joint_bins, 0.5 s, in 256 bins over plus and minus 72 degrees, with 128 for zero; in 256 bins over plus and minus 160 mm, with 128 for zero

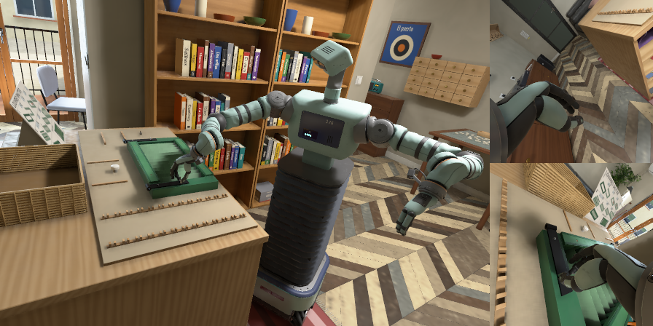R joints 64 50 -44 81 92 -144 166, 588 -340 69, 0 -1 -100, 17 -99 1, 21, tips 19 33 103, 18 76 105, 5 58 109. L joints 37 86 -17 103 106 -73 26, 520 401 162, 0 0 -100, -94 34 0, 12, tips 12 -27 104, 20 -51 105, 6 -52 105. Torso joints 192. Base. Camera 1352 296 600, -82 -41 -40, -50 86 13

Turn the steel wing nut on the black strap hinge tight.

180 139 38 119 160 182 133 24 129 128 128 128 128 128 128 128 128 128 128 128 128 128 128 128 37 128 128 128 128 128 128 128 128 128 128 128 128 128
